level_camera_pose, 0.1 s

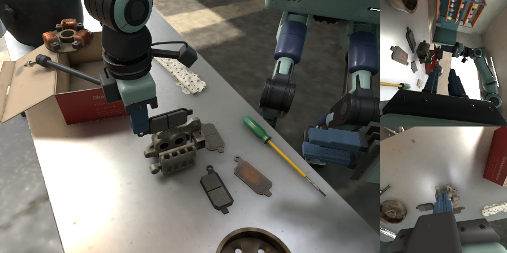R -84 397 368, 1 100 0, -39 0 92, 3. L 211 389 319, -98 0 21, 0 -100 0, 26. Camera 529, 1 74 67, 100 -1 0
R479599342501600500461500592003 L553597330402500521500400500026

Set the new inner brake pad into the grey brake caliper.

R479600342501600500461500592000
